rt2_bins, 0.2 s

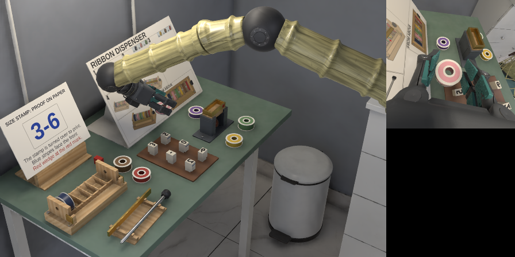R 803 -600 124, -64 -41 -65, -54 84 0, 55. Camera 754 986 1153, -2 -81 -58, -100 3 0

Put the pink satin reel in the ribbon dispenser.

0 144 146 141 142 105 132 152
